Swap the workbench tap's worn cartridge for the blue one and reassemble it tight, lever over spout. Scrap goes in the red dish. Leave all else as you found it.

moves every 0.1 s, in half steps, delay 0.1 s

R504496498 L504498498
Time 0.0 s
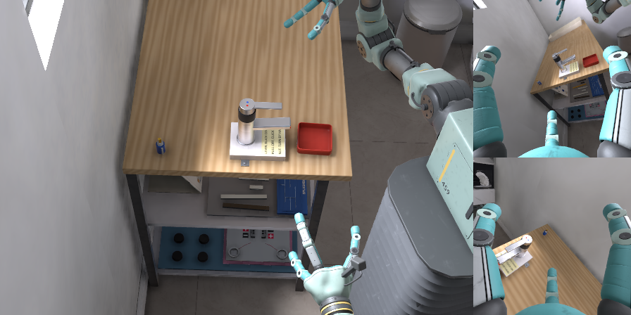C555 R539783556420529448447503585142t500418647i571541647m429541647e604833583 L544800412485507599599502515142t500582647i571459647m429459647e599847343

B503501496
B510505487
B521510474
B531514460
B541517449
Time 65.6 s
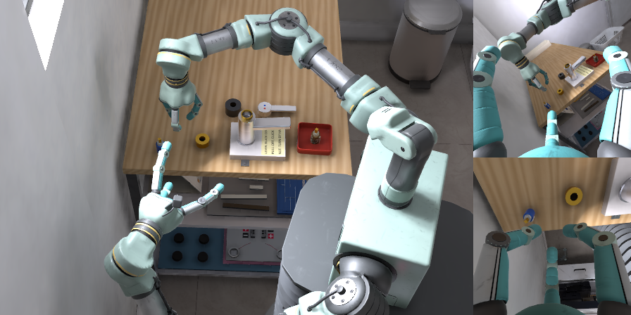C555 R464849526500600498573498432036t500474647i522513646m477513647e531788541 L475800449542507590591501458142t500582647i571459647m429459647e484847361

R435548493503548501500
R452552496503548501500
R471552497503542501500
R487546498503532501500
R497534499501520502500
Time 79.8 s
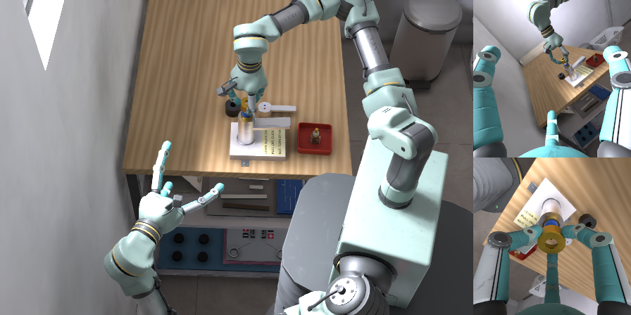C555 R512839532500600500468500595033t500476647i520512646m477514647e576775563 L476800449542507590591501458142t500582647i571459647m429459647e484847361

R501498497500394500500
R501498497502394499500
R501498497502404499500
R502496499500420500500
R502496499500446500500
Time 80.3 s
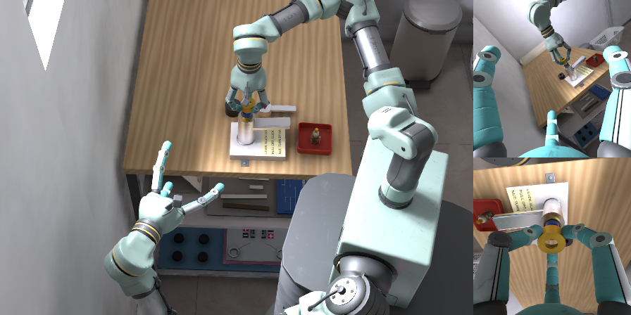C555 R512840532500600500412500548033t500476647i520512646m477514647e575773562 L476800449542507590591501458142t500582647i571459647m429459647e484847361

R502496499500470500500
hold
hold
hold
hold
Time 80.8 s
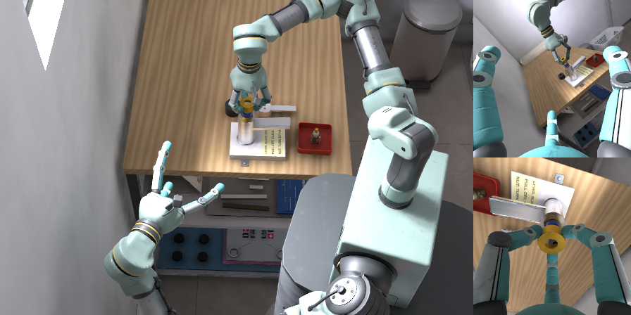C555 R512840532500600500405500531033t500476647i520512646m477514647e575773562 L476800449542507590591501458142t500582647i571459647m429459647e484847361

R502500495i481488490m521484489
R502504495
R502510495
R502516495
R503520496
R503522496
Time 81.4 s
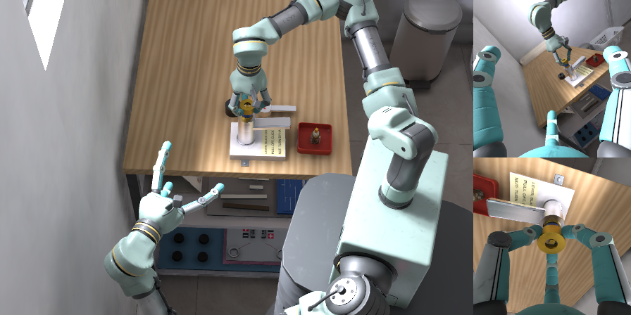C555 R512842531500600500405500531033t500476647i520512646m477513647e575774563 L476800449542507590591501458142t500582647i571459647m429459647e484847361

R503520496
R501518497501504502500
R502510499501524502500
R503504501501550502500
R503502501500584500500e496504500
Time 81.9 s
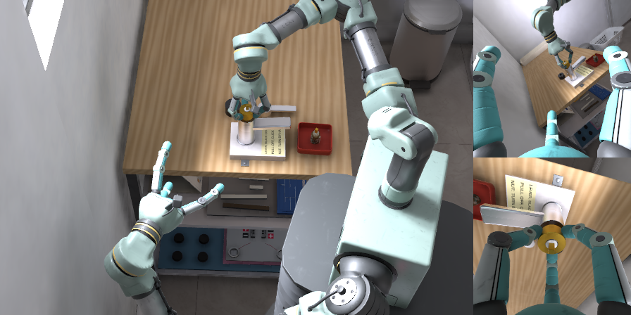C555 R512846531500600500409500542033t500476647i520512646m477513647e574777563 L476800449542507590591501458142t500582647i571459647m429459647e484847361

R503502501500614500500
R503502501498632501500
R504502503498640501500
R504502503498642501500
R504502503500642500500
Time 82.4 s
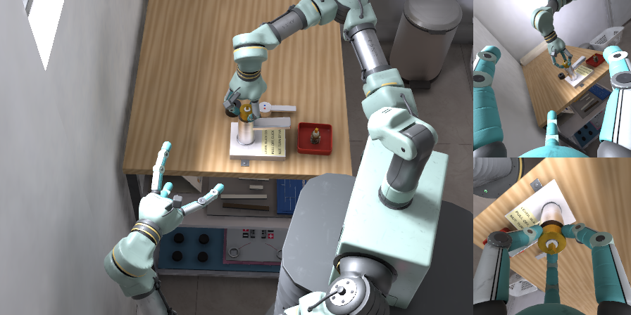C555 R512846531500600500476500597033t500476647i521511647m477513647e574779564 L475800449542507590591501458142t500582647i571459647m429459647e484847361

R504502500500642500500
R504502500500642500500
R504502500500644500500e494512501
R504502500500644500500
R504500498500644500500
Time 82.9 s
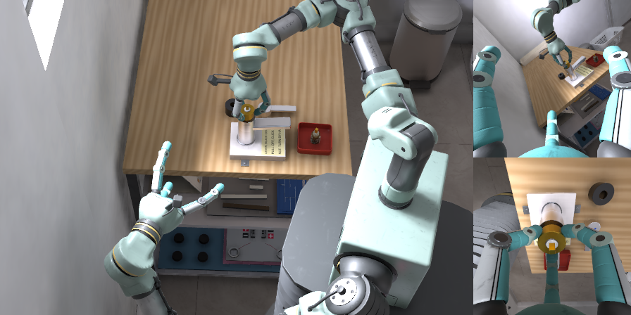C555 R512846532500600500571500570033t500476647i521511646m477513647e574782564 L476800449542507590591501458142t500582647i571459647m429459647e484847361

R504500498500642500500
R504500498500642500500
R504500498500642500500
R503498496500642500500
R503498496500642500500e494512501
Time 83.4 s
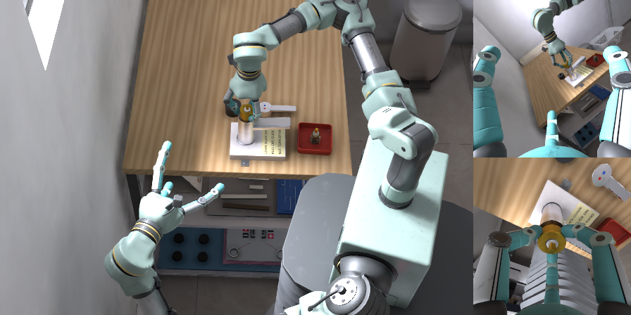C555 R512846532500600500597500476033t500476647i521511647m477513647e574785565 L476800449542507590591501458142t500582647i571459647m429459647e484847361

R503498496500642500500
R501498497500642500500
R501498497500642500500
R501498497499642503500t499517493i480490490m521484488
R499498498499642503500
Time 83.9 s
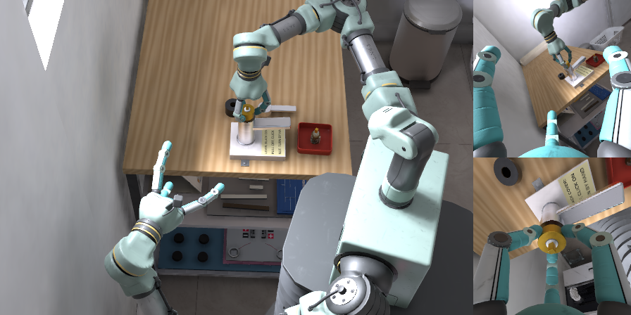C555 R512846532500600500529500404033t500476647i521511647m477513647e574789565 L476800449542507590591501458142t500582647i571459647m429459647e484847361

R499498498501640502500e493512499
R499498498500640500500
R499498498500640500500
R497498499498642501500
R498498501499638503500t499513495i484492493m516488492
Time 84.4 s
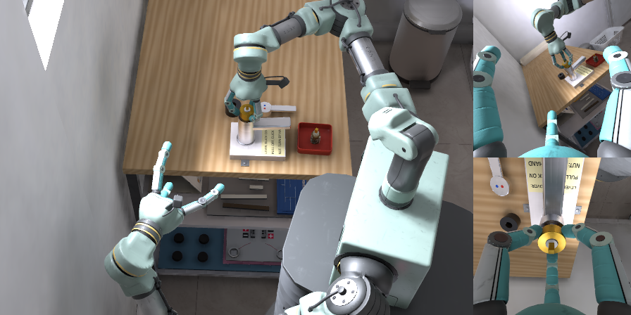C555 R512846532501600500433500426033t500476647i521511647m477513647e573792566 L476800449542507590591501458142t500582647i571459647m429459647e484847361

R498498501499620503500t500505498i494497498m506496498
R500498500501592502500t500499500i500501500m499500500
R500498500500554500500t500498500i501501500m498501500
R500498500500518500500t500497500i502502500m497501500
R502498499500484500500t500497500i502502500m496502500
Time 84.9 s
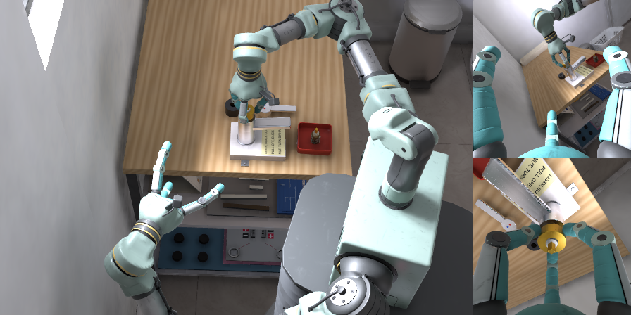C555 R512846532500600500403500477039t500473647i524512647m476514647e573795566 L475800449542507590591501458142t500582647i571459647m429459647e484847361

R502498499500456500500t500494500i505504499m496502500
R504498498500420500500t500496500i504504499
R502496499500390500500i502502500e499480498
R501496497500368500500
R501496497502362499500
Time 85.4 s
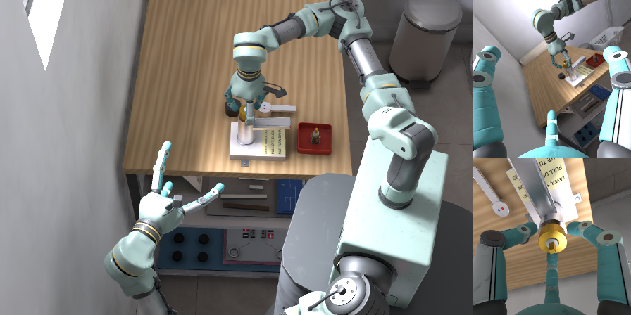C555 R512846532500600499432500427049t500468647i528516647m472516647e574792566 L476800449542507590591501458142t500582647i571459647m429459647e484847361

R501498497502360499500
R501496497502358499500
R504498498500358500500
R502496499500358500500
R504498498500358500500
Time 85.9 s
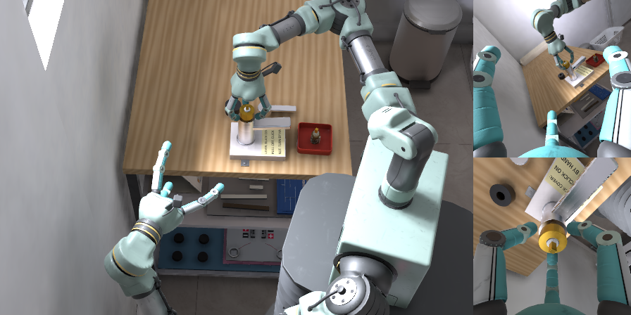C555 R512846532500600500528500404049t500468647i528516647m472517647e574789565 L476800449542507590591501458142t500582647i571459647m429459647e484847361

R502496499502358499500e495478496
R501498497502358499500
R501496497502360499500
R501496497500360500500
R501496497500358500500
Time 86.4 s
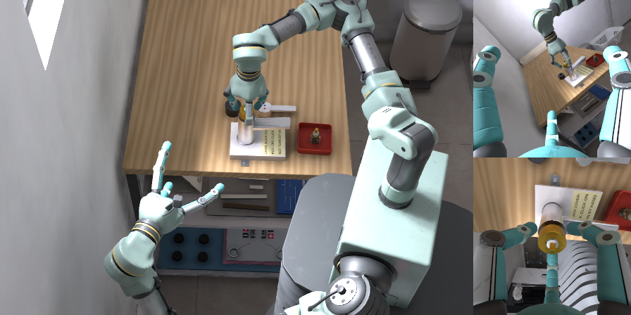C555 R512846532500600500597500474049t500468647i528516647m472517647e574785565 L476800449542507590591501458142t500582647i571459647m429459647e484847361

R504498498500358500500
R504498498502358499500
R502498499502358499500e495482496
R501496497500358500500
R501496497500358500500
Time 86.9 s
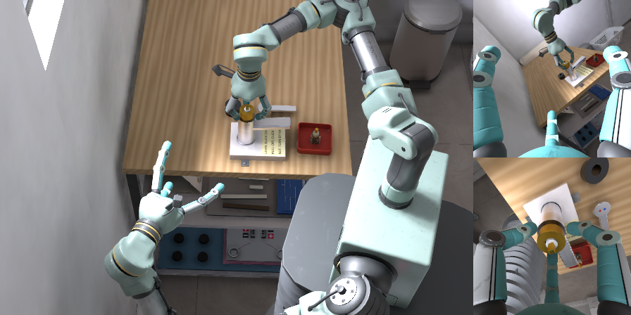C555 R512846532500600500571500570049t500468647i528516647m472517647e574782564 L476800449542507590591501458142t500582647i571459647m429459647e484847361

R502496499500360500500
R502498499502360499500
R502498499502358499500
R504498498502358499500e494482494
R501496497500358500500
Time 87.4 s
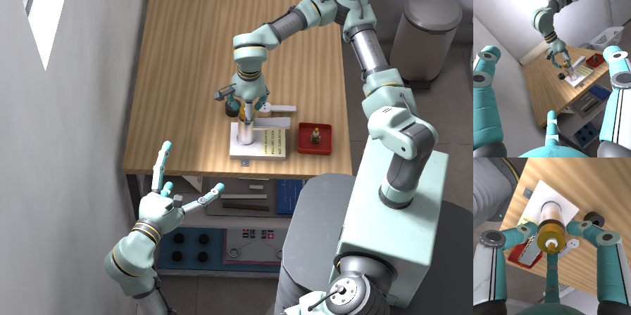C555 R512846532500600500476500597049t500468647i528516647m472517647e575779564 L476800449542507590591501458142t500582647i571459647m429459647e484847361

R503496496499358498500
R501496497502364499500t500505500i495498500m504497500
R502496499502386499500t500506500i495497500m505497500
R502498499500414500500t500506500i495497500m505497500
R502498499500448500500t500506500i495497500m505497500
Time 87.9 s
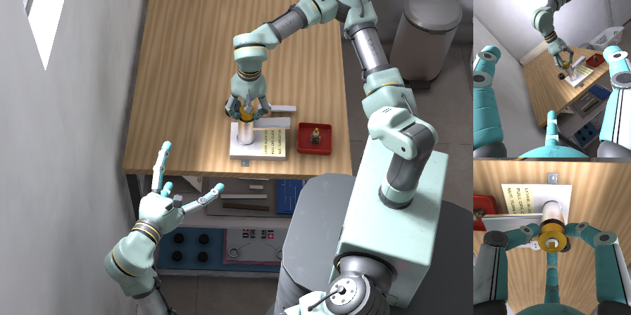C555 R512846532500600500409500541039t500473647i524514647m476514647e575776563 L476800449542507590591501458142t500582647i571459647m429459647e484847361

Rt500501500i499499500m505497500
Rt500502499i498498499m502499499
R502498499t500508497i490494496m509495496
Rt500514495i484490493m514492493
Rt500514494i483490492m515492493
R501496497500512500500i484490492
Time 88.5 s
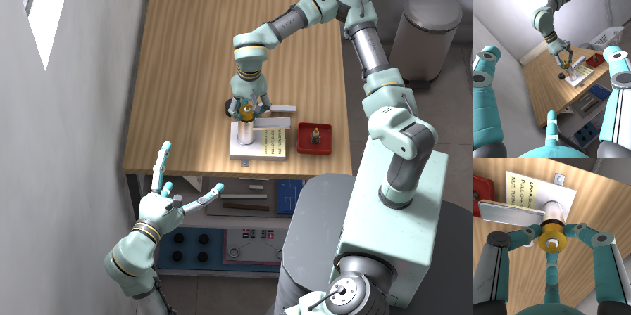C555 R512846532500600500405500531034t500475647i522513647m479512646e575776563 L475800449542507590591501458142t500582647i571459647m429459647e484847361

R502496499500534500500t500513495
R502496499500568500500
R502496499500602500500
R501496497500624500500e494508501
R501496497500636500500
